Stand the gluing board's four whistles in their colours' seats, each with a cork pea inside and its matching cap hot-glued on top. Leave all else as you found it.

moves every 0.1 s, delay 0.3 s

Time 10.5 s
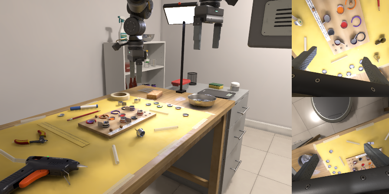C516 R551511435500600500433500426110e571419488 L486546472500600500467500594110e488450415

B500500561
B500500552
B500500540
L501500502 B500500526
B501500511
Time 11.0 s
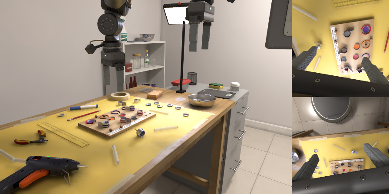C516 R542511416500600500454500411110e548419474 L469546436500600500444500583110e486450382

R501500502 L501500503 B507500510
B517500522
L498501500 B528501539
B537502553
R495501497 L495503496 B544503563
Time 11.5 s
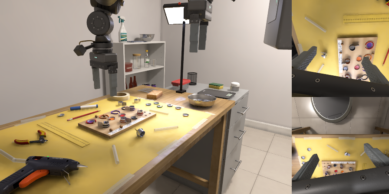C516 R539510410500600500462500408110e539419467 L465545423500600500437500577110e486450371

B548503568
B549503568
B549503568
B544503563
B537502553
